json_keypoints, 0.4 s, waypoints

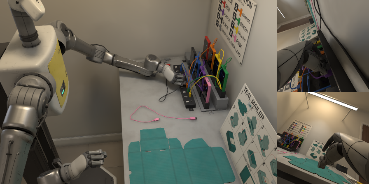R 274 -238 100, 84 31 -44, 47 -2 88, 9, tips 17 33 122, 18 68 124, 7 47 81, -11 44 71. L 736 301 46, 94 4 -34, -6 100 -3, 3, tips 17 -37 123, 19 -63 122, 7 -49 68, -11 -46 60. Base. Camera 399 -912 1025, 3 76 -65, 100 -8 -4
{"right": {"points": [172.8, -275.3, 152.2, 267.3, -237.6, 87.0, 280.7, -238.2, 112.6], "thumb": [16.7, 32.6, 122.0], "index": [18.0, 68.4, 123.8], "middle": [7.2, 47.0, 80.6], "ring": [-10.7, 43.8, 71.5]}, "left": {"points": [623.7, 295.8, 87.1, 735.7, 312.4, 45.6, 736.9, 289.6, 46.3], "thumb": [17.4, -36.8, 122.5], "index": [18.9, -63.0, 122.4], "middle": [6.7, -48.6, 67.6], "ring": [-11.4, -46.4, 60.2]}, "base": [0.0, 0.0, 0.000]}

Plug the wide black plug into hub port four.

{"right": {"points": [173.5, -275.0, 151.6, 268.0, -237.0, 86.5, 281.6, -237.8, 112.5], "thumb": [16.9, 32.7, 122.0], "index": [17.9, 68.3, 123.8], "middle": [7.1, 47.1, 80.7], "ring": [-10.8, 44.0, 71.2]}, "left": {"points": [625.2, 296.3, 84.4, 737.0, 311.9, 42.7, 738.2, 291.9, 43.2], "thumb": [18.9, -52.1, 116.8], "index": [20.9, -50.6, 117.1], "middle": [6.7, -48.6, 67.0], "ring": [-11.5, -46.3, 60.4]}, "base": [0.0, 0.1, 0.001]}
